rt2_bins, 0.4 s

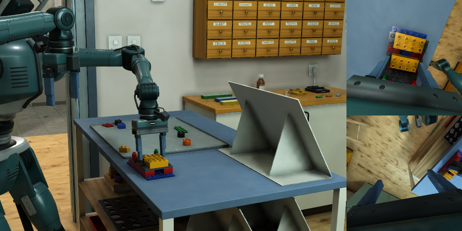R 369 -194 287, 0 0 -100, 0 100 0, 110. L 511 92 55, 9 -10 -99, -72 -69 0, 69. Base. Camera 1049 -1260 503, -32 92 -21, 95 32 0

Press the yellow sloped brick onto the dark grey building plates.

0 128 128 128 128 128 128 0 110 144 152 130 128 111 94 128 128 128
